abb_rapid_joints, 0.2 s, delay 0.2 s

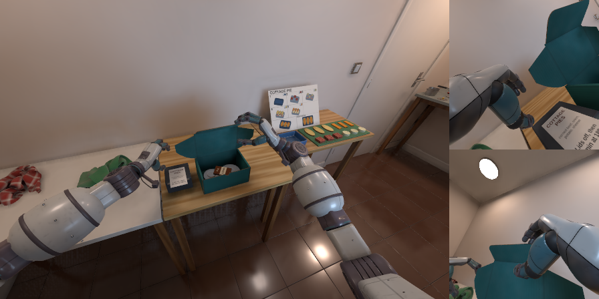R joints 34 27 -10 89 135 -46 -69, 749 -153 279, 35 91 -22, 37 8 93, 66, tips 21 14 153, 30 101 154, 6 100 154. L joints 43 52 -49 109 -5 -32 65, 765 200 148, 62 -18 -76, -74 20 -65, 66, tips 22 -15 153, 30 -101 155, 6 -101 154. Torso joints 550. Base. Head -7 39. Camera 139 -10 681, 77 -10 -63, -12 -99 0
T_ROB_R: MoveAbsJ [33.5,26.6,-9.9,88.8,135.2,-45.7,-69.2], vmax, fine, tool0;
T_ROB_R: g_MoveTo 65.9;
T_ROB_R: Set_thumb [21.4,13.9,153.4];
T_ROB_R: Set_index [29.9,100.7,154.4];
T_ROB_R: Set_middle [5.9,99.8,154.4];
T_ROB_L: MoveAbsJ [43.4,51.6,-48.5,109.2,-4.8,-32.0,65.2], vmax, fine, tool0;
T_ROB_L: g_MoveTo 65.8;
T_ROB_L: Set_thumb [21.6,-14.9,153.1];
T_ROB_L: Set_index [29.6,-100.8,154.5];
T_ROB_L: Set_middle [5.8,-101.4,154.3];
Set_torso [550.0];
Set_base [0.0,0.0,0.0];
Set_head [-7.0,39.0];

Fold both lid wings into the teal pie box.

T_ROB_R: MoveAbsJ [33.5,27.5,-10.1,89.2,135.1,-45.1,-67.8], vmax, fine, tool0;
T_ROB_R: g_MoveTo 66.8;
T_ROB_R: Set_thumb [21.3,14.3,153.3];
T_ROB_R: Set_index [29.9,100.8,154.5];
T_ROB_R: Set_middle [5.8,101.6,154.5];
T_ROB_L: Set_thumb [21.7,-14.5,153.2];
T_ROB_L: Set_index [29.6,-101.0,154.5];
T_ROB_L: Set_middle [5.8,-101.8,154.3];
Set_base [0.1,-0.1,0.0];
